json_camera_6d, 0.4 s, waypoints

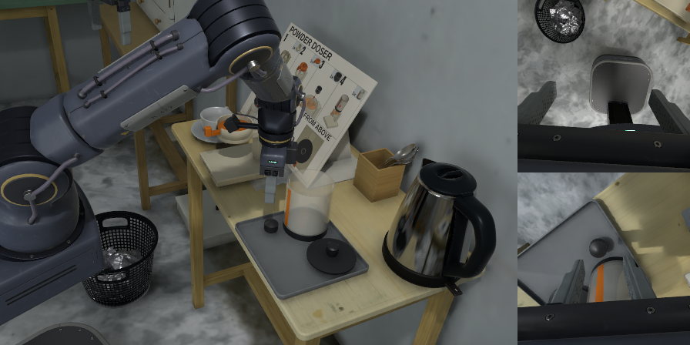R 25 36 1060, -5 82 57, 9 -57 82, 45. L -326 -312 1124, -5 82 57, 70 44 -56, 110. Base. Camera 742, 5 -82 -57
{"right": {"position": [0.025, 0.036, 1.060], "rotation": [-0.995, -0.094, 0.040, 0.086, -0.567, 0.819], "gripper": 0.045}, "left": {"position": [-0.326, -0.312, 1.124], "rotation": [0.710, -0.372, 0.598, 0.703, 0.435, -0.563], "gripper": 0.110}, "base": [0.000, 0.000, 0.000]}

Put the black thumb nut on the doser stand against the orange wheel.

{"right": {"position": [0.029, 0.058, 1.061], "rotation": [-0.999, -0.034, -0.034, -0.008, -0.570, 0.821], "gripper": 0.045}, "left": {"position": [-0.326, -0.312, 1.124], "rotation": [0.710, -0.373, 0.597, 0.703, 0.435, -0.563], "gripper": 0.110}, "base": [0.000, 0.000, 0.001]}
